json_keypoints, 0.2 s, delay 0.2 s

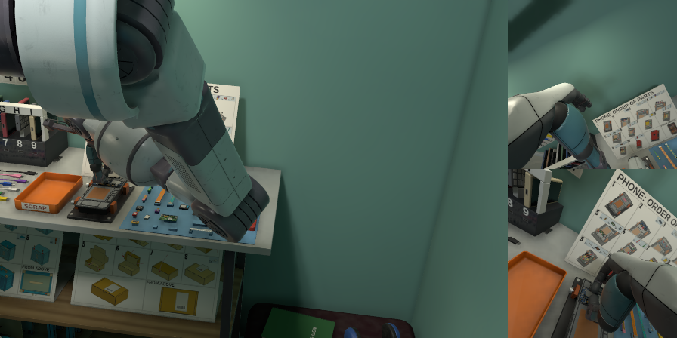R 665 -2 41, -1 -1 -100, 98 -19 -1, 0, tips 24 44 134, 27 69 136, 9 55 81. L 726 -4 509, 0 0 -100, -100 0 0, 119, tips 22 14 152, 30 -130 154, 6 -130 154. Camera -634 -375 707, 91 -1 -42, 2 -100 7
{"right": {"points": [665.7, -1.1, 160.8, 654.8, -0.3, 40.8, 674.4, -4.0, 40.7], "thumb": [24.1, 44.4, 133.9], "index": [27.3, 69.5, 136.3], "middle": [8.8, 55.0, 80.8]}, "left": {"points": [726.7, -3.3, 628.6, 656.7, -3.6, 508.8, 795.7, -3.9, 508.3], "thumb": [21.5, 13.5, 151.9], "index": [29.9, -129.7, 153.6], "middle": [5.8, -130.2, 154.5]}}

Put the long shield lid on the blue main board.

{"right": {"points": [666.1, -0.4, 156.9, 655.9, 0.8, 37.0, 675.5, -3.0, 36.9], "thumb": [24.8, 49.4, 131.8], "index": [28.1, 64.8, 134.1], "middle": [8.7, 55.0, 80.7]}, "left": {"points": [726.5, -3.5, 628.7, 656.5, -3.9, 509.0, 795.5, -4.2, 508.5]}}
